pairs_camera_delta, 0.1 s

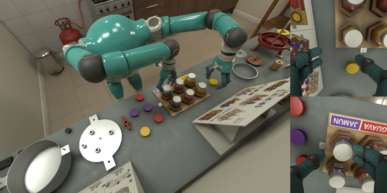R 113 -56 712, 5 57 82, 74 -57 35, 49, tips 0 -33 145, 12 32 146, -12 34 146. L 356 -79 679, 7 60 80, -44 -70 56, 61, tips 0 40 145, 12 -38 146, -12 -39 146. Base. Camera 1464, -6 -57 -82

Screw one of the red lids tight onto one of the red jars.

R: position x=-29 y=+4 z=-23 rotation rx=+0.1 ry=-2.9 rz=-3.9 grip=+12 thumb thumb_x=+0 thumb_y=-6 thumb_z=+0 index index_x=+0 index_y=+6 index_z=+0 middle middle_x=+0 middle_y=+5 middle_z=+0 | L: position x=-24 y=+9 z=-7 rotation rx=+0.0 ry=+1.8 rz=+2.3 grip=+1 thumb thumb_x=+0 thumb_y=+0 thumb_z=+0 index index_x=+0 index_y=+0 index_z=+0 middle middle_x=+0 middle_y=+0 middle_z=+0
